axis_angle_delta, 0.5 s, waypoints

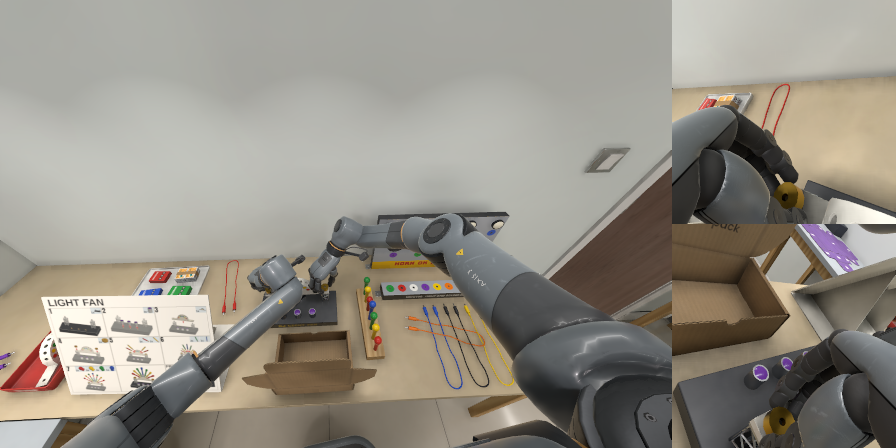R 561 -49 110, -1 0 -100, -45 89 0, 21, tips 17 27 124, 25 64 125, 6 64 125, -13 40 67. L 585 138 111, -1 0 -100, -71 -71 1, 20, tips 17 -28 124, 25 -65 124, 6 -65 124, -13 -41 66. Base. Camera 132 -14 783, 73 -13 -67, -17 -99 0

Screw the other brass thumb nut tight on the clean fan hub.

right position: 0.0 0.0 -0.1; rotation: -0.03 0.00 -1.00 17.1; gripper: 0.2; thumb: 0.2 2.2 -0.6; index: -0.1 -0.9 -0.3; middle: 0.0 -1.1 -0.4; ring: 0.0 0.0 -0.5
left position: 0.2 0.1 -0.1; rotation: 0.00 0.00 -1.00 17.5; gripper: 0.3; thumb: 0.2 -2.0 -0.6; index: -0.1 0.8 -0.2; middle: 0.0 0.9 -0.3; ring: 0.0 0.0 -0.5
base: 0.0 0.0 0.0
